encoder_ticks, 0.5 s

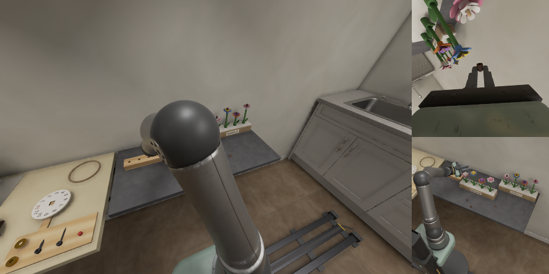R joints -38 20 -16 117 -101 56 -19, 617 50 264, 79 -58 -21, 61 69 40, 13. Torso joints 443. Base. Camera 12 120 665, 73 -27 -63, -35 -94 0
1616,2270,1862,3374,895,2684,1835,13,443,0,0,2048

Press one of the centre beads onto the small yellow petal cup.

1627,2341,1809,3427,710,2775,1767,3,443,0,0,2048
